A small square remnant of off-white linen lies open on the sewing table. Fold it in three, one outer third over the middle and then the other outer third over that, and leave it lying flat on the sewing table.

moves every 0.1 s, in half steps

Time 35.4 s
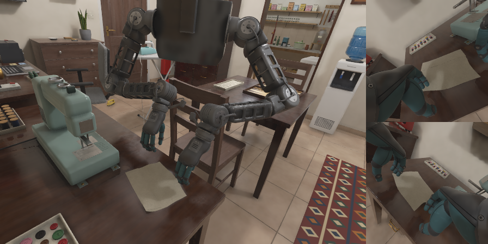C528 R483616409508600503453507412034t515522624i521571625m504572625r488572622e423582489 L514620376502600509566492575050t515486625i521421626m504420625r488421622e608564434

R516518465502500497500 L513506492504542501500t500497500i500506500m500505500r500505500
R512516474 L509506497504534501500t500496500i500504500m500505500r500505500
R508510484 L506504499503524499500m500505500r500504500
R504504491500500500500 L503502499501512498500t500499500m500501500
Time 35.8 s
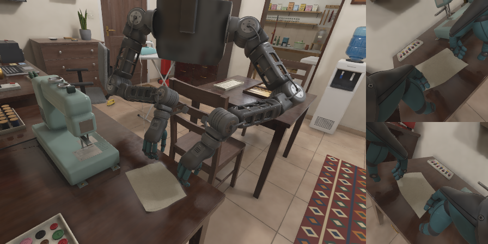C528 R485619403509599505453509412035t515522624i521572625m504572625r488572622e427582485 L516620375503599510582492556039t515481625i521428626m504426625r488426622e610560431

L500500500500504500500t500495499i500503499m500502499
Lt500499500i500500499m500501500
Li500499500
L498502499t499500500i500499500m500499500
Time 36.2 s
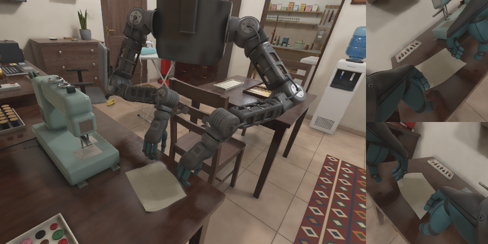C528 R486619402510599505453509412035t515522624i521572625m504572625r488572622e427582484 L516620375503599510583492555036t515479625i521428625m504428625r488428622e610560430

R504500498500504500500 L497502493500506500500m500501500
R506500494500510500500t500501500m500499500r500499500 L494500487500512500500t500498500r500501500
R508502491500516500500t501505500i499498500m500498500 L491500477501516498500t501494499i500502500m500502500
R509502489500520500500t500500501i499500500m500499500 L489502473501518498500t500499500i500499500m500499500r500502500
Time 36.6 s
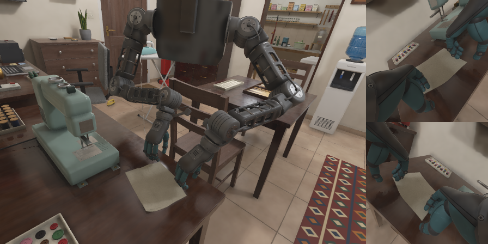C528 R487619401510599504445509417031t515524624i521571625m504571625r488571622e430582484 L515621371505599510588491547031t515475624i521429625m504429625r488428622e607559428

R509500489500522500500t500504500i500498500m500498500r500499500e527502484 L485500471500520500500t500495499i500502500m500501500
R511500491500520500500t500499500i501500500m500499500r500499500 L487502472500520500500t500501500i500499500m499500500
R508502491500516500500i500499500 L488500478500518500500t500496500i500502500m500502500
R507500493500512500500t500499500 L493500486500512500500t501493498i500504499m500503499
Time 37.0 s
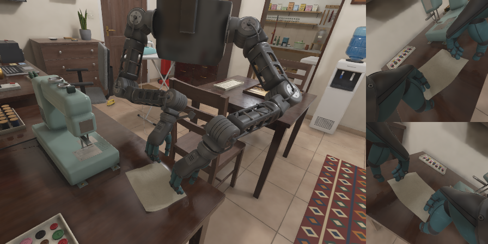C528 R489620399511599503434509425031t515524624i521570625m504570625r488570622e436583481 L512621366506599509594491534028t515473624i521430625m504430625r488430622e601559423

R504500498 L497502493500506500500t501491498i500506499
Lt500504500i500500501m500500501
Lt499508502i500497501m500499501
hold
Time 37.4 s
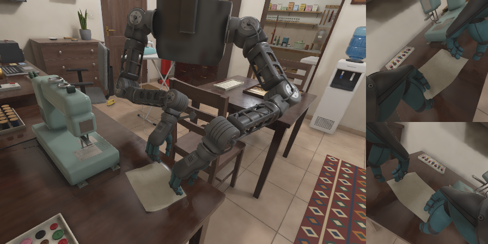C528 R489619398510599502433509426031t515524624i521570625m504570625r488570622e437583480 L512621365506599509594491533028t515474624i521431625m504430625r488430622e600559423

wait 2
R501500498
hold
R499500497
hold
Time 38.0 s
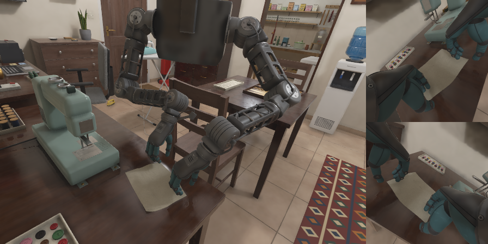C528 R489619398510599502433509426031t515524624i521570625m504570625r488570622e437583480 L512621365506599509594491533031t515476625i521430625m504430625r488430622e600559423

hold
R500502500
R500506500 L500506500
R500512500 L498512499
